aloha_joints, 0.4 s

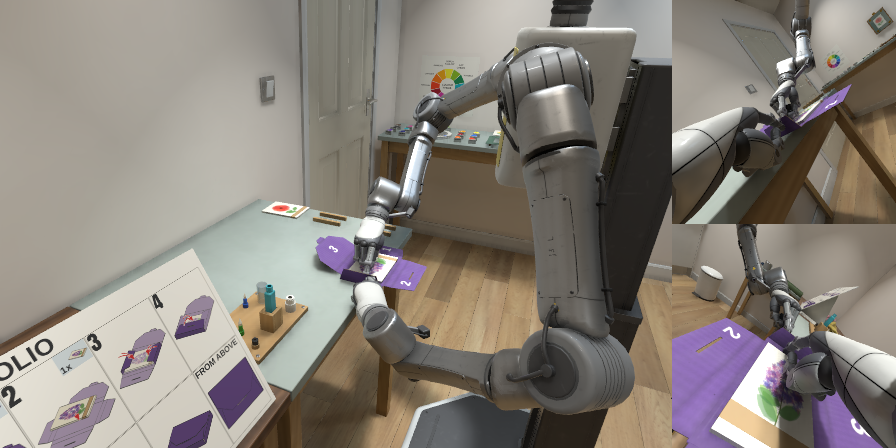R joints 54 42 -108 107 18 -6 31, 414 5 794, -1 22 -98, -2 98 22, 0, tips 27 86 102, 31 119 131, 5 43 70, -11 41 63. L joints -20 36 -34 98 -43 26 54, 361 149 781, 37 -50 -79, -47 63 -62, 0, tips 27 -86 101, 31 -119 131, 5 -43 69, -10 -41 63. Torso joints 824. Base. Camera 61 962 1398, 39 -82 -41, -90 -43 1
[-0.341, 0.631, -0.586, 1.710, -0.756, 0.448, 0.951, 0.00, 0.027, -0.086, 0.101, 0.031, -0.119, 0.131, 0.005, -0.043, 0.069, -0.010, -0.041, 0.063, 0.951, 0.730, -1.879, 1.861, 0.306, -0.105, 0.534, 0.00, 0.027, 0.086, 0.102, 0.031, 0.119, 0.131, 0.005, 0.043, 0.070, -0.011, 0.041, 0.063, 0.824, 0.000, 0.000, 0.000]

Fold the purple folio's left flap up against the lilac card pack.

[-0.335, 0.624, -0.598, 1.714, -0.764, 0.432, 0.955, 0.00, 0.028, -0.086, 0.102, 0.031, -0.121, 0.130, 0.005, -0.044, 0.069, -0.010, -0.041, 0.063, 0.955, 0.725, -1.885, 1.862, 0.307, -0.119, 0.536, 0.00, 0.028, 0.085, 0.103, 0.031, 0.115, 0.133, 0.005, 0.043, 0.069, -0.011, 0.041, 0.063, 0.824, 0.000, 0.000, 0.000]
